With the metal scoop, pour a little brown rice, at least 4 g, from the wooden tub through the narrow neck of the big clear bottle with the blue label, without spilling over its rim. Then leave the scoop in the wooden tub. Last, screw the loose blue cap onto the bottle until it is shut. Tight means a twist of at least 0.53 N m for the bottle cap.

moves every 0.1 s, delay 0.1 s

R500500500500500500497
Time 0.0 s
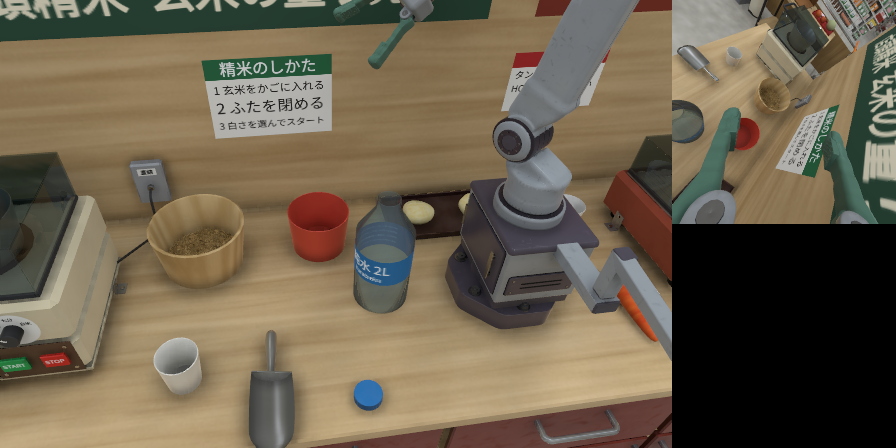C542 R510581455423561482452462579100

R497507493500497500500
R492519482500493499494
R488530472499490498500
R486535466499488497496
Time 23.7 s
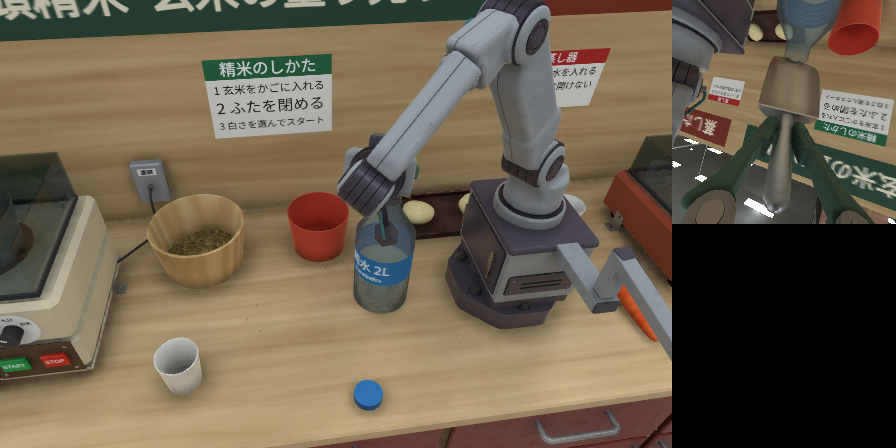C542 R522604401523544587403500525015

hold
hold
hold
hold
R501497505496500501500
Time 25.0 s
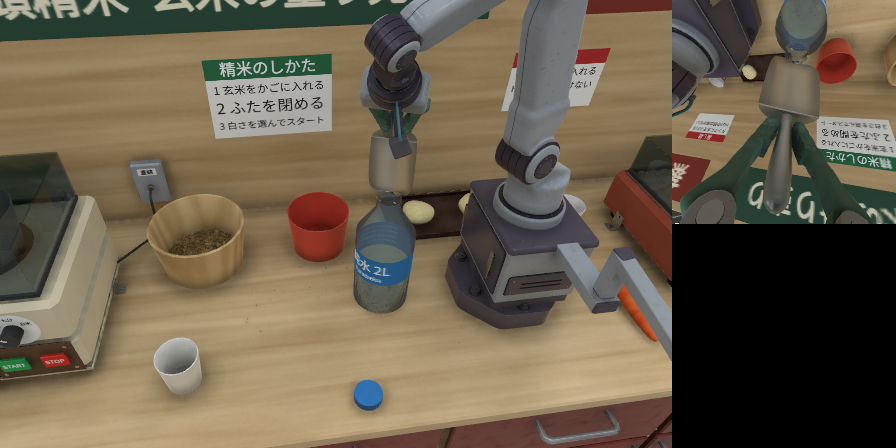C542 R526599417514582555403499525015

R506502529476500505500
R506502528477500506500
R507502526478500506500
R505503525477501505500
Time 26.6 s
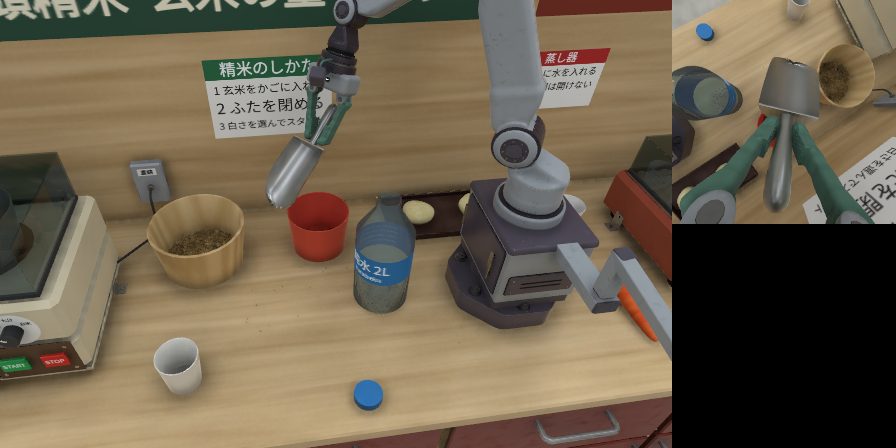C542 R488628446470592473426495567015

R451528502496515505500
R451529502495515505500
R451529501495515505500
R452530501496515504500
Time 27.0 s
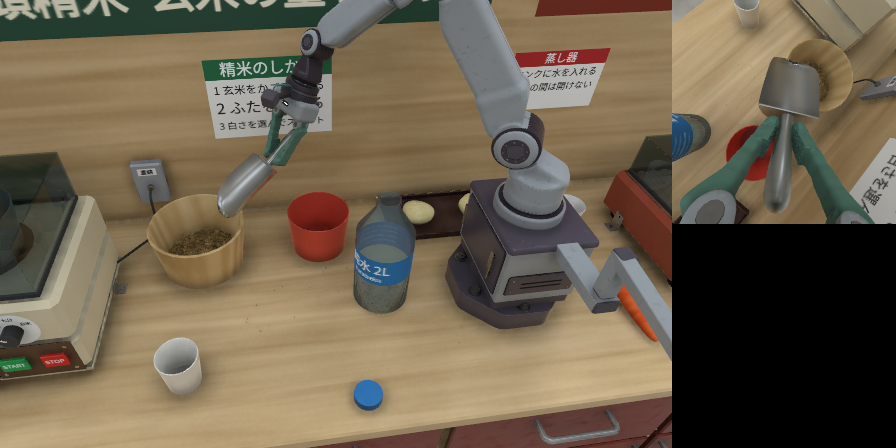C542 R467641448459588475443497582015

R454532500497513502500
R458536498499511499500
R466542495503507494500
R474545493505504490500
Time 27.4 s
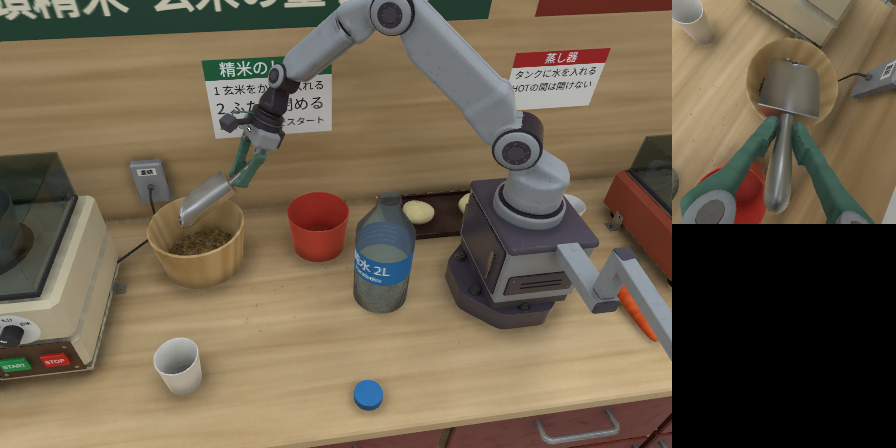C542 R449656449455587481459499591015

R481542492505502491500
R488536493503501493500
R493527495
R496517497501499500530
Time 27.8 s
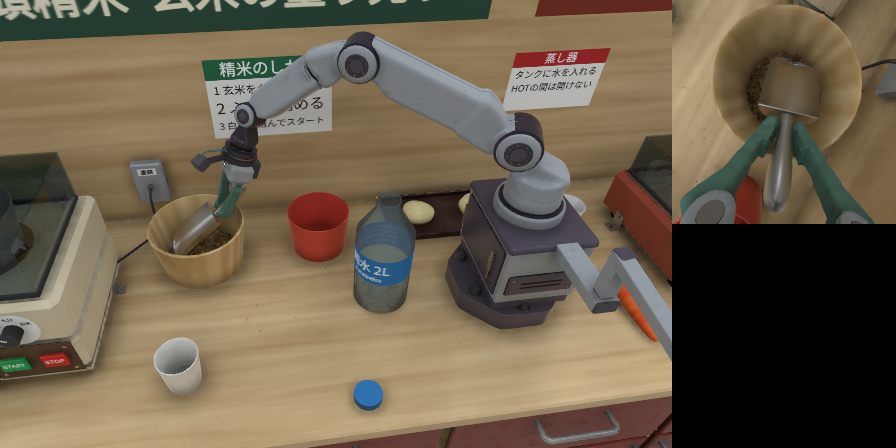C542 R442672448466593486462500592015

R498508498
R499502498500500500500
R500500499
hold
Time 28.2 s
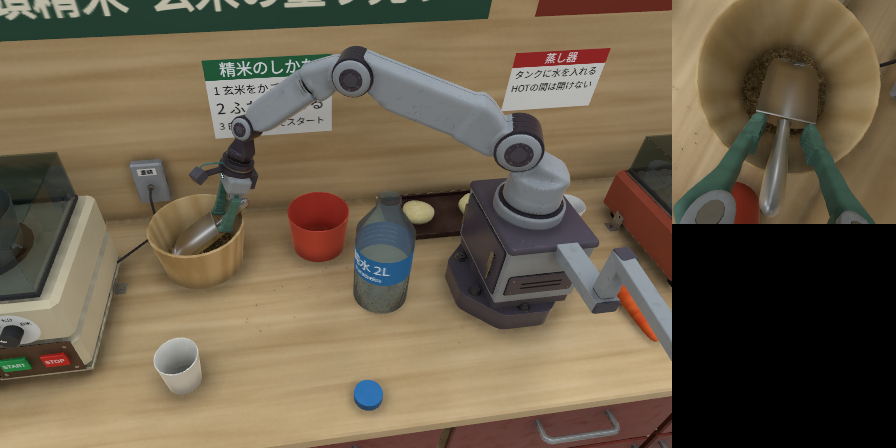C542 R441676447466593487461499592045

hold
hold
R501485501
R503468501
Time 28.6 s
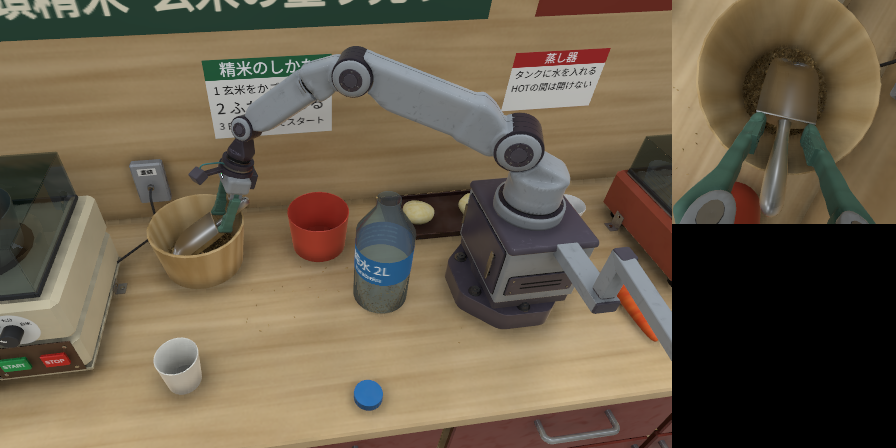C542 R441676447466593487461499592045

R505456500500498500500
R507453498501495500503
R513463491504487500500
R518477482507478500503
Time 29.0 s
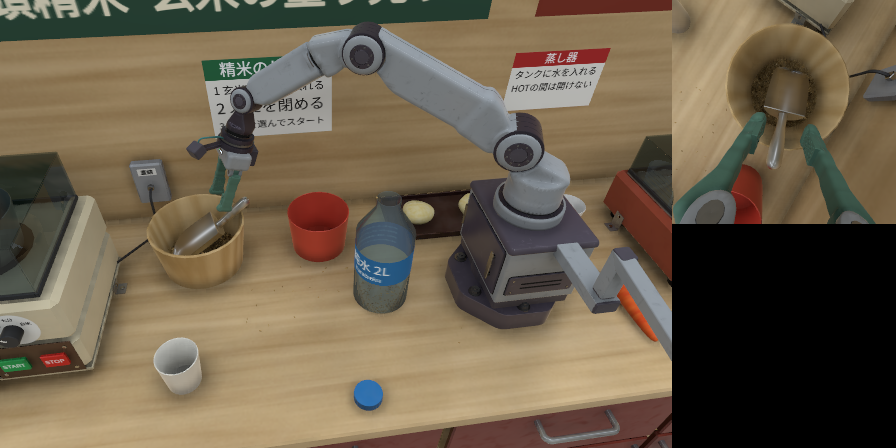C542 R444657446466593486456497590048

R523493474509469500500
R526503470511463501503
R529507467511459501500
R530508466511458501503
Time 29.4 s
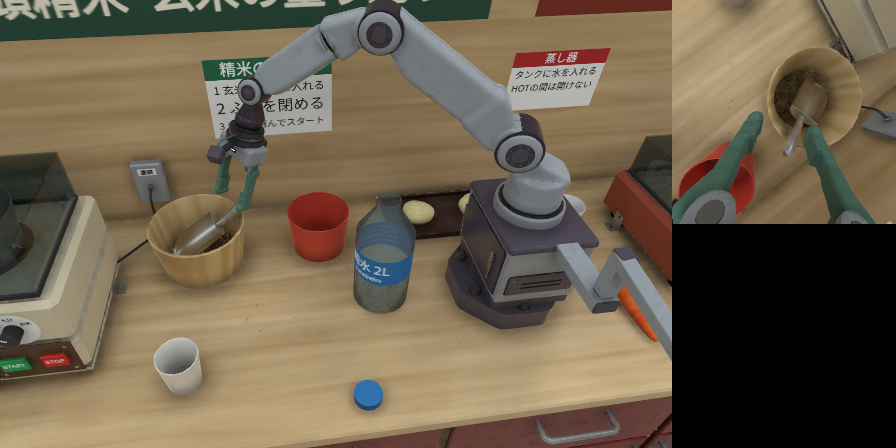C542 R454655434472595486420485558052

R529508466510457501500
R529508466510457501503
R529507467509457501500
R529507467509457501500
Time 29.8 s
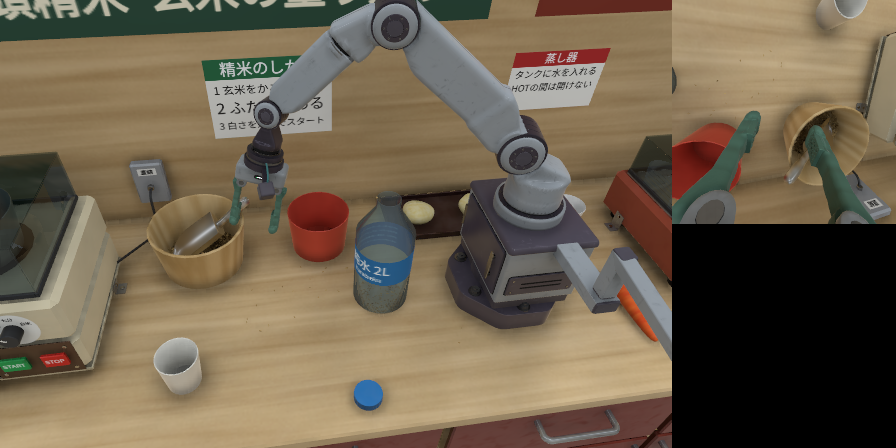C542 R465658421479597486402479504058

R529508467508457501500
R529508467508457501505
R529508467507457501500
R528507467507457500503
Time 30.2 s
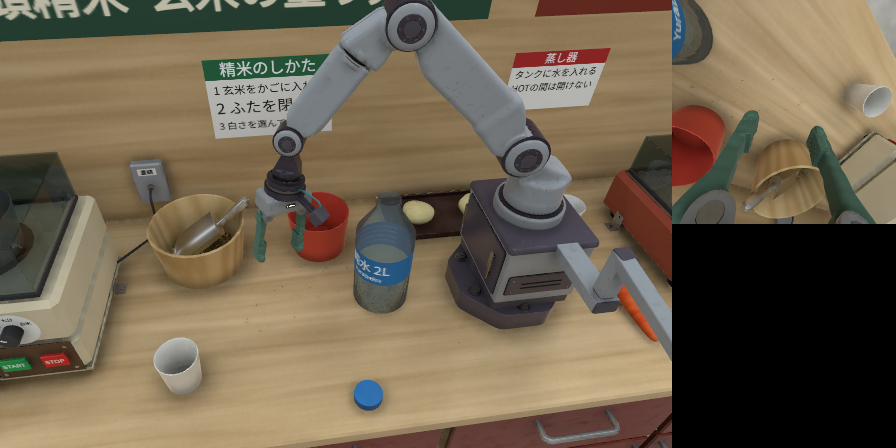C542 R477661406486598488421481442063

R528507467506457500500
R529507467505457501503
R528507468505457501500
R528507468505456500500
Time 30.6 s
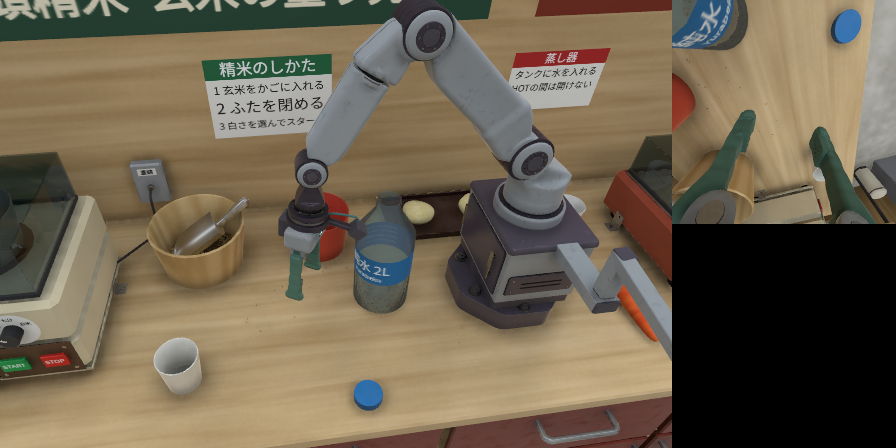C542 R489664391492599491473489404069

R528508467505456500500
R528508467504457500505
R528508468504457499500
R527508469503457499500
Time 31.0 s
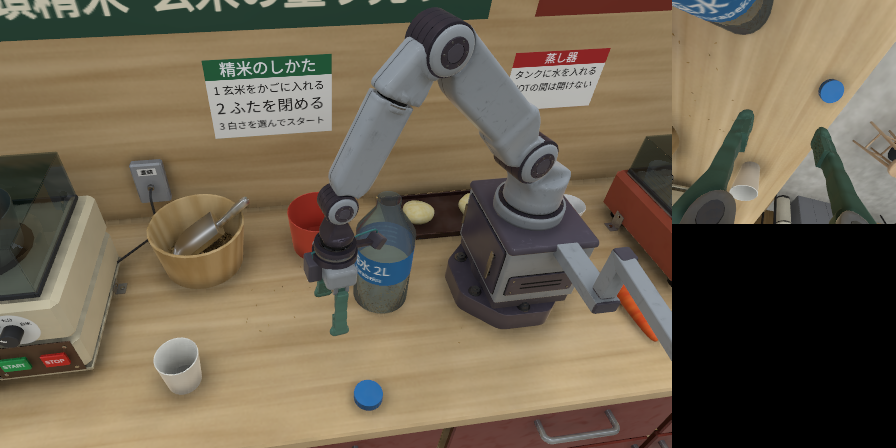C542 R503668375496600495545498411074

R526510470503459499500
R524515472502463499504
R519525477502470499500
R514532483501478499500
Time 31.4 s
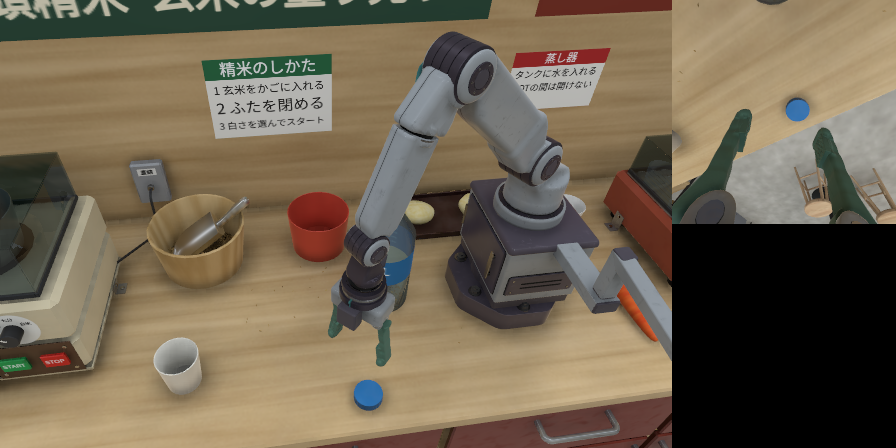C542 R512673363499600499584500446078

R508534491500488499500
R503530497500496500500
R500518500
R500505500499500500500
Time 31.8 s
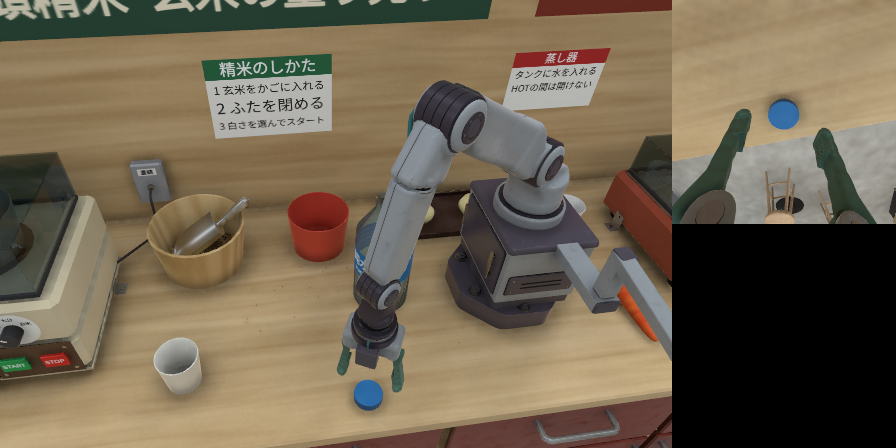C542 R516687359500600501594500466078

hold
hold
R499507499
R499515498500500500495
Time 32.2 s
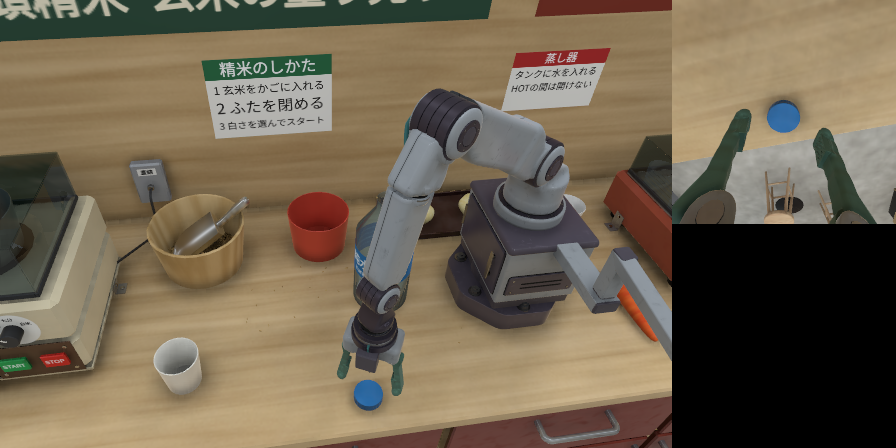C542 R516688358500600500594500466078

R499519498
R500519498500500500490
R500516499
R500511499
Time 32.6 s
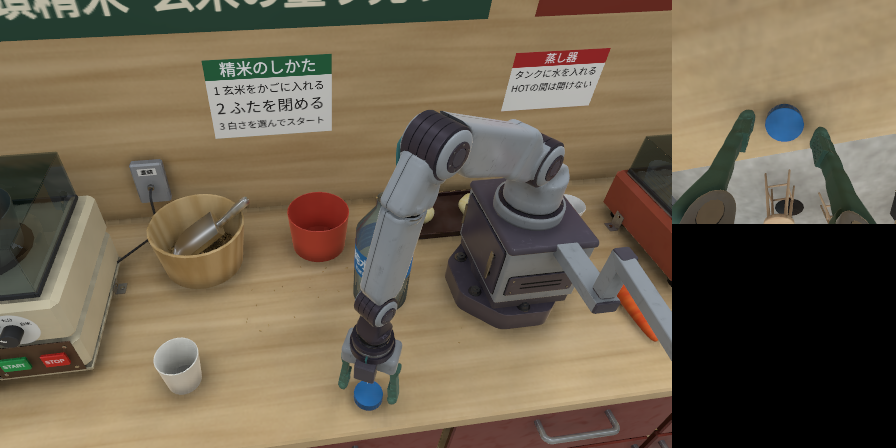C542 R516695358500600500594500466068

R500506500
hold
hold
R500500500500500500460
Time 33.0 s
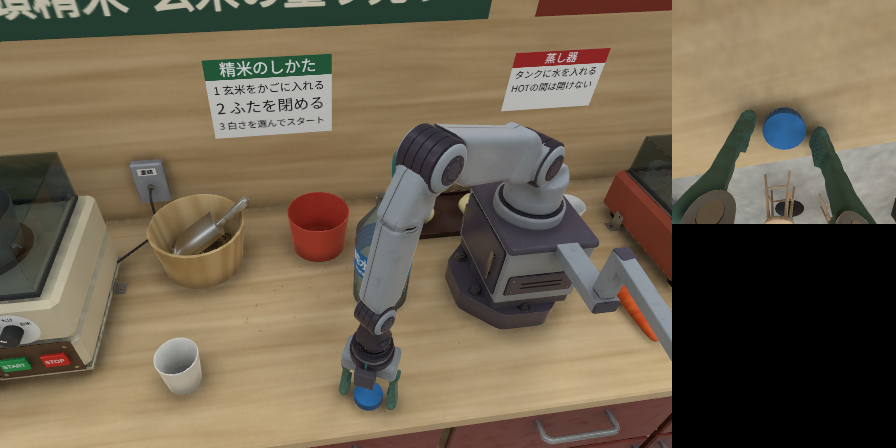C542 R516698358500600500594500466068

R500500500500500500460
R500500500500500500460
R500500500500500500460
R500500500500500500490
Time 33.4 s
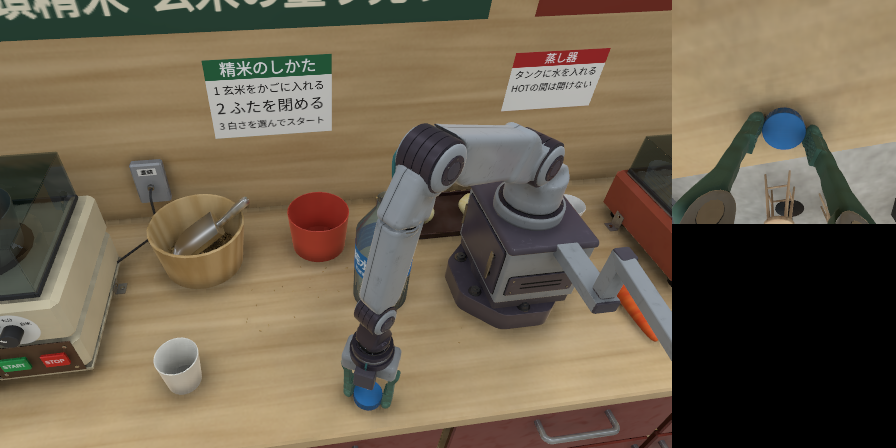C542 R516698358500600500594500466049

R500500500500500500490
R500500500500500500490
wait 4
R500483500
R500466501500499500500
R501455506500495500500
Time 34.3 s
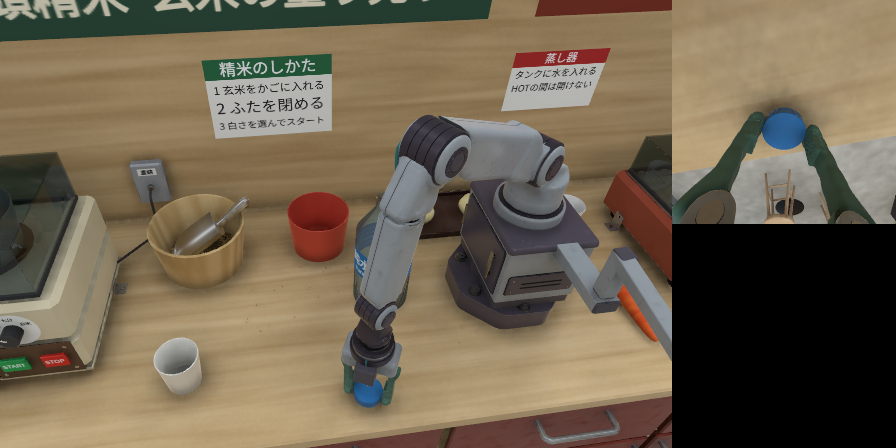C542 R516691358500600500594500466049

R502451512501491500500
R503451520501486499500
R504454526500482499500
R504456530500479499500
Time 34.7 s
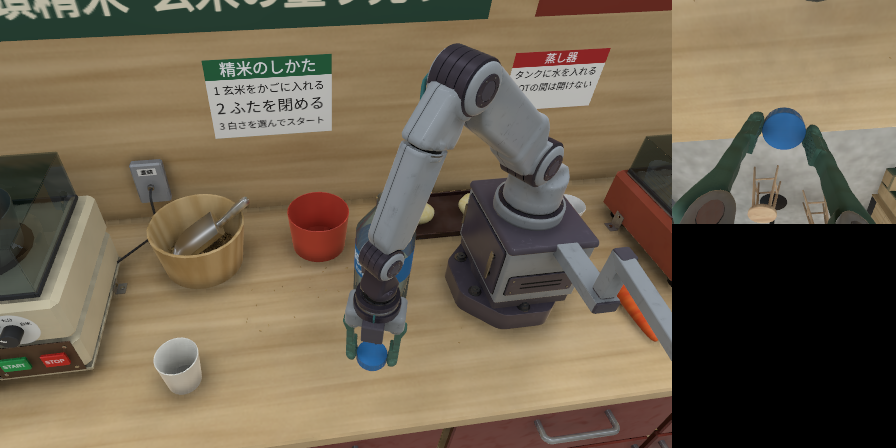C542 R517673364500600500598500482049

R505456533501476500500
R505456534501475500500
R505457534501476499500
R505458533501476499500
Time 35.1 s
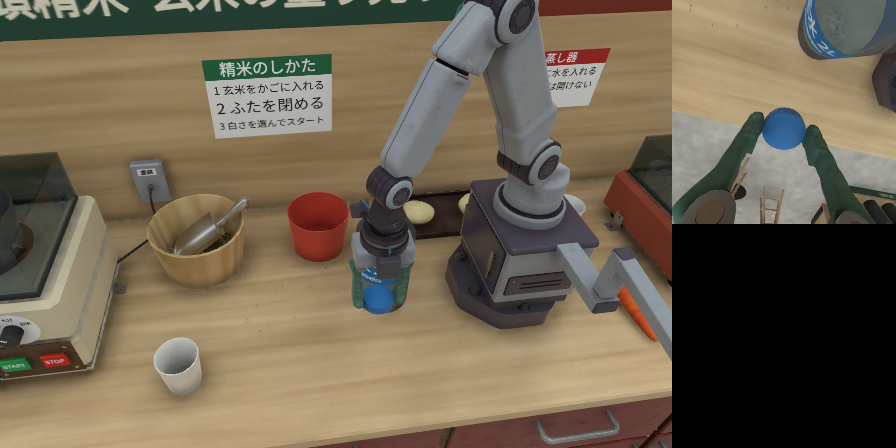C542 R519651380500600499598500521049

R505458534501475500500
R506458535501474500500
R506460536501474499500
R505462538501473499500
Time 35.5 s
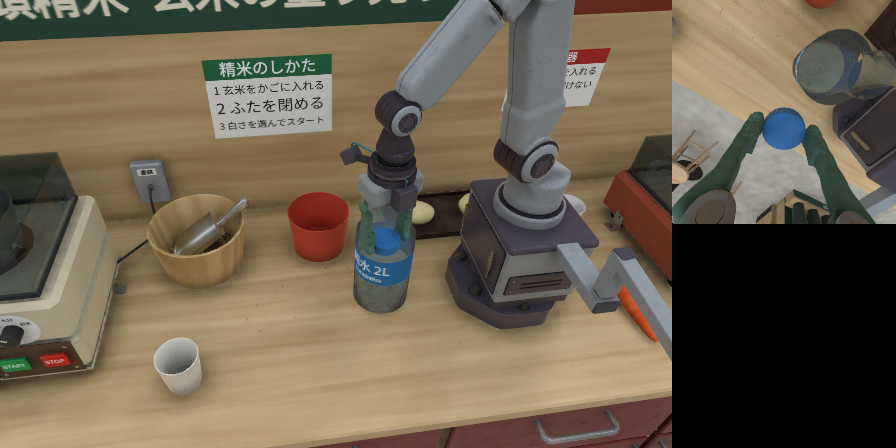C542 R522633395500600500583501555049

R506466540500471499500
R506478540500470499500
R506491538501471500500
R505503529501479500500
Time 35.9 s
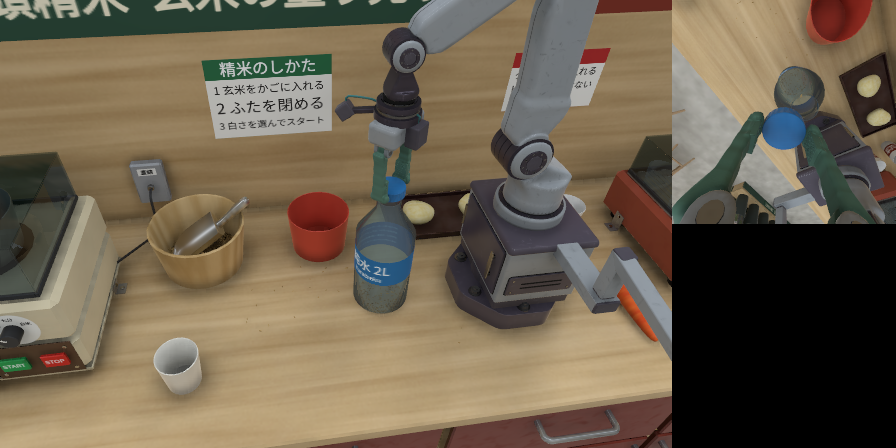C542 R525623411500600499553501585049

R503510518501487500500
R501509508
R500503503501498500500
hold
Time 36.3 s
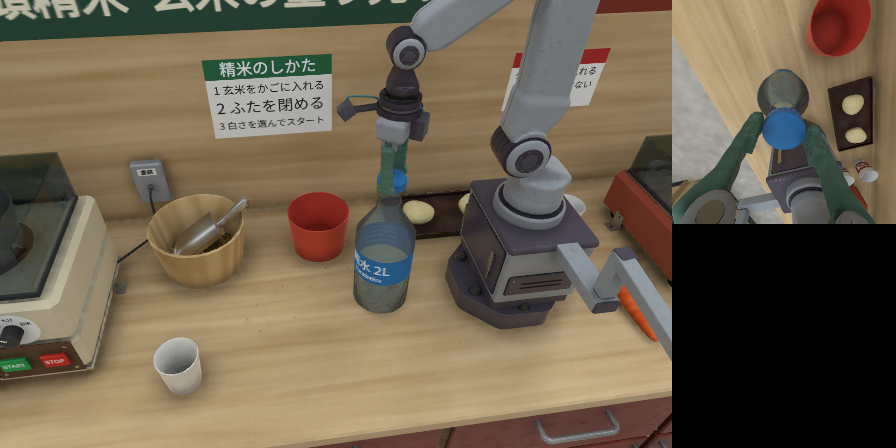C542 R526626416500600500542500591049

hold
R499511498
R498521498
R499521499
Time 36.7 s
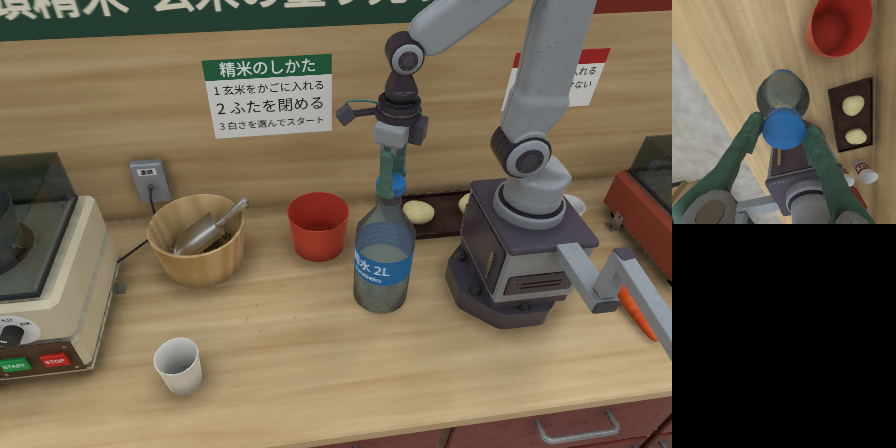C542 R526631416500600501542499591049

R500516499
R500512499
R500510500
R500506500
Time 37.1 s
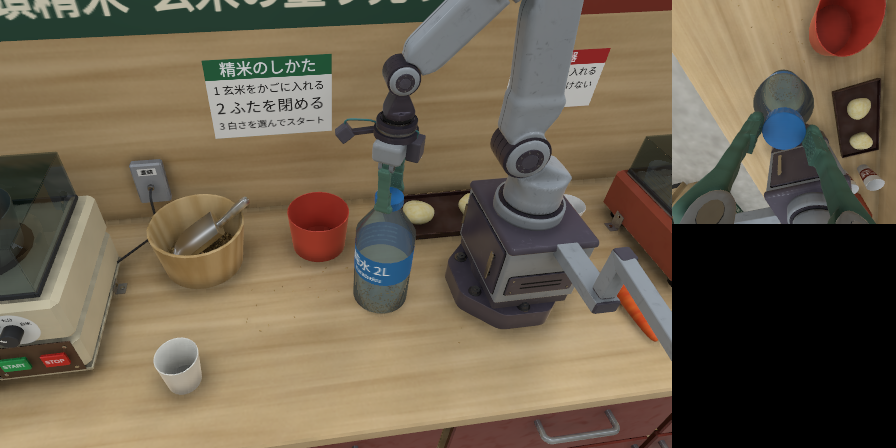C542 R525636415500600501542500591049

R500505500
hold
hold
hold
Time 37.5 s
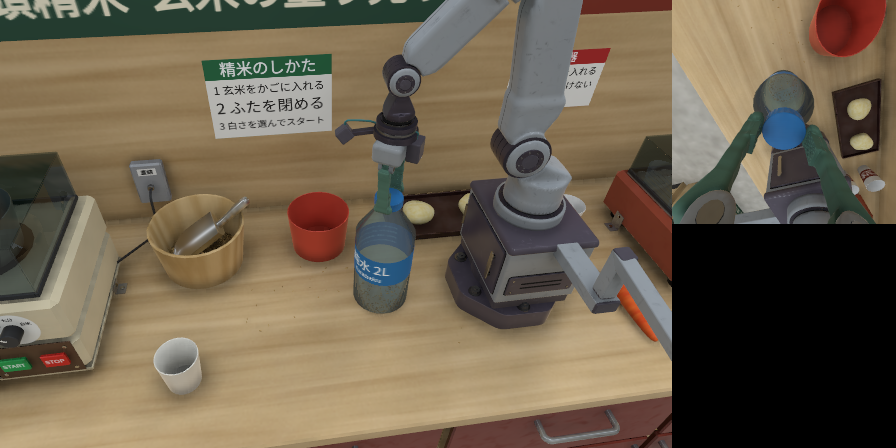C542 R525636416500600501542500591049

hold
R500506500499507500500
R500506500500517500500
R500506500500533500500
R500506500500545500500
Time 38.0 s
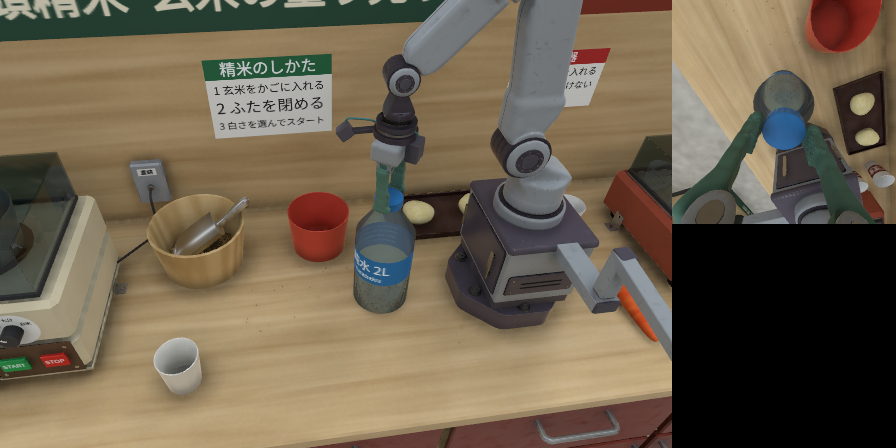C542 R525636415500600501557500582049

R500506500500551500500
R500506500500552500500
R500506500500552500500
R500506500500552500500
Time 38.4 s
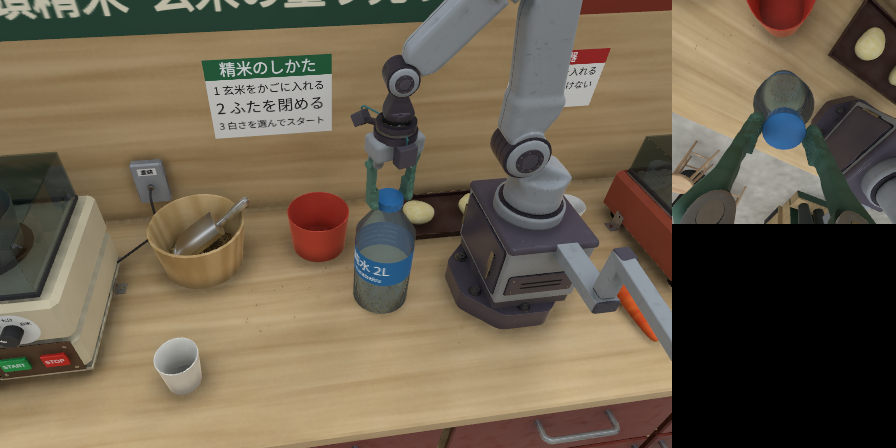C542 R525636416500600500598500521049

R500507500500552500500
R500507500500552500500
R500507500500552500500
R500507500500552500500
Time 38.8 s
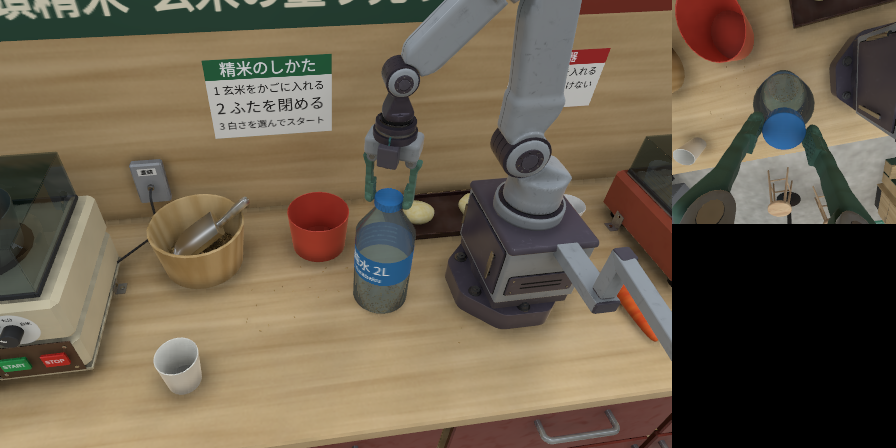C542 R525636415500600500585500448049

R501508500501553500500
R501508500501553500500
R500508500500552500500
R501508500501552500500
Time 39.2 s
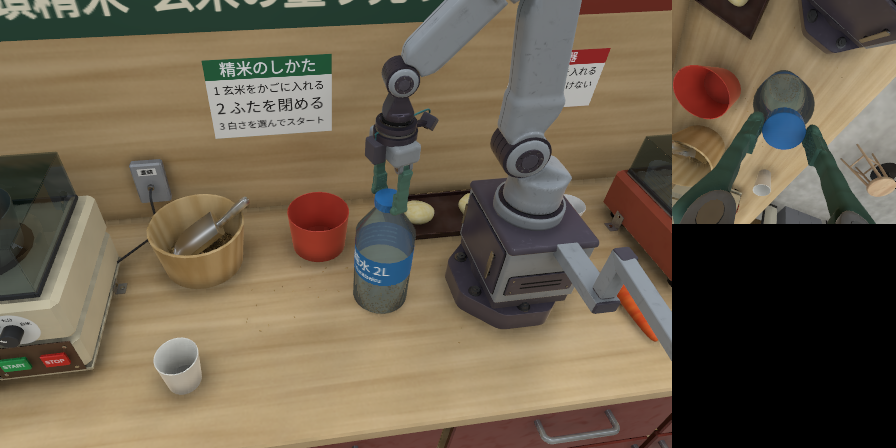C542 R525636415500600500534500406049

R501509500501552500500
R501509500500552500500
R501509500500552499500
R500509500500552499500
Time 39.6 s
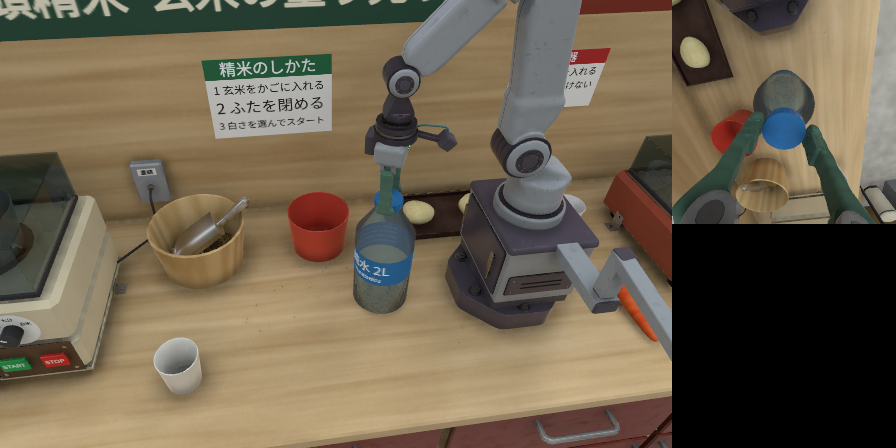C542 R525636415499600500459500409049

R501510500500552500500
R501510500501553500500
R500510500500553499500
R500510500500550499500
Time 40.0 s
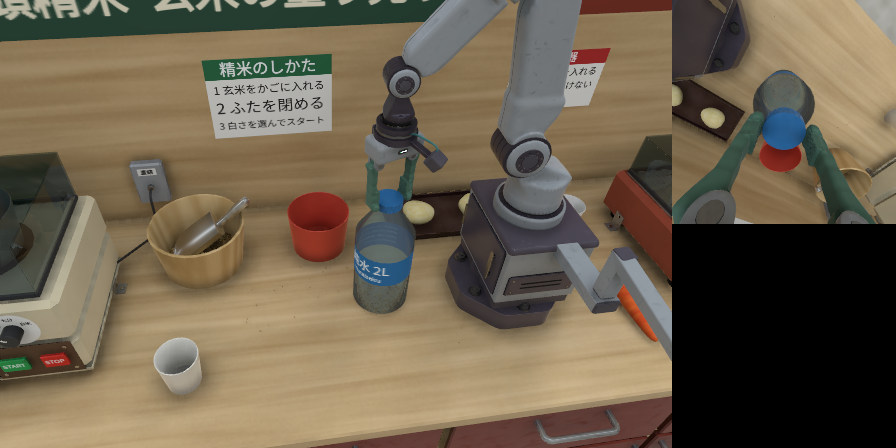C542 R525637416499600500407500463049

R501511500500538500500
R501511500500526500500
R501511500500522499500
R501510500500520499500
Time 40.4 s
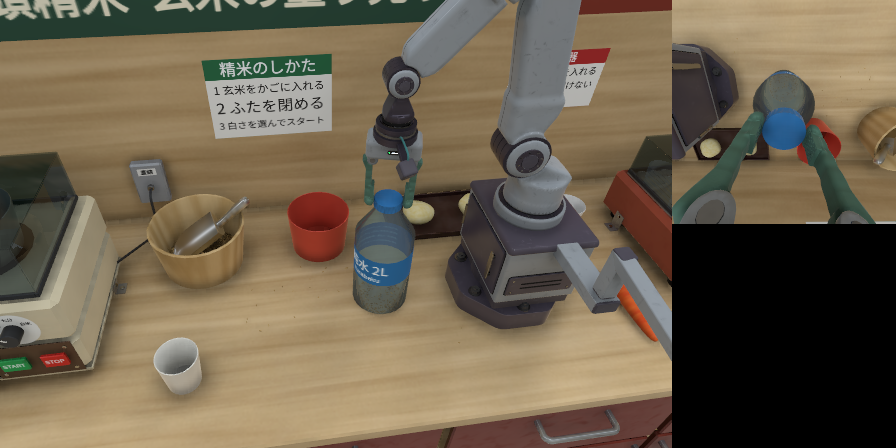C542 R525637415499600500402499517050

R502510500500513499500
hold
hold
hold
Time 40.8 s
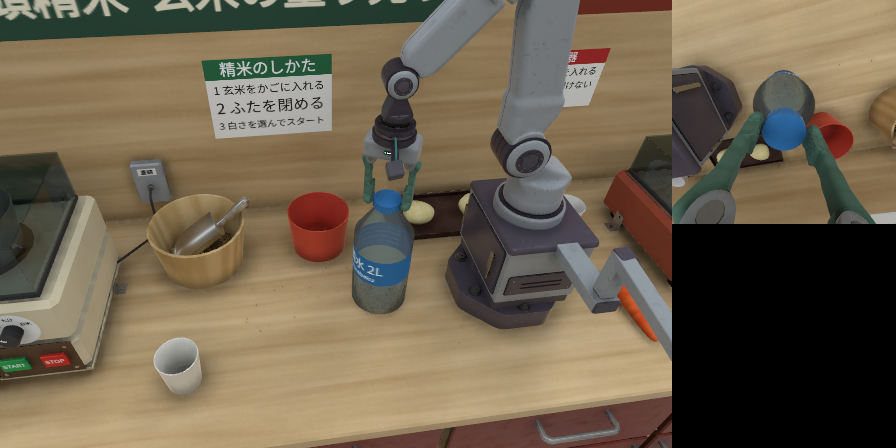C542 R525637415499600500406500534049

hold
hold
hold
hold
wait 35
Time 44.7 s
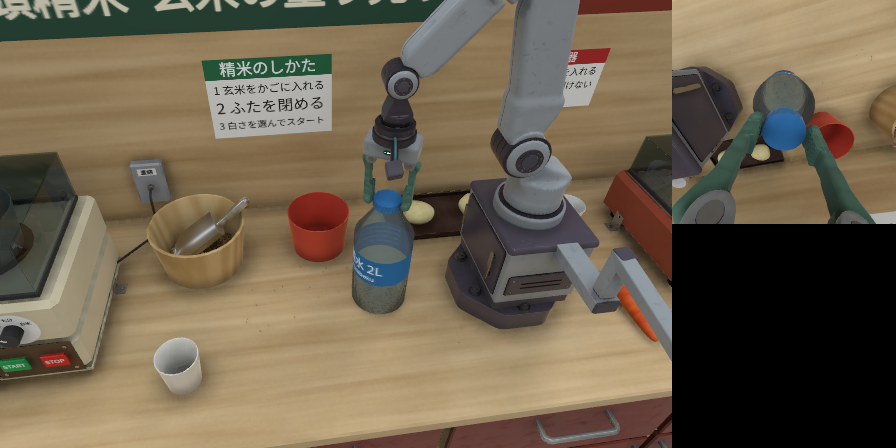C542 R525637415499600500406500535049

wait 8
R502505501
R502501501501501499525
R502500500
hold
hold
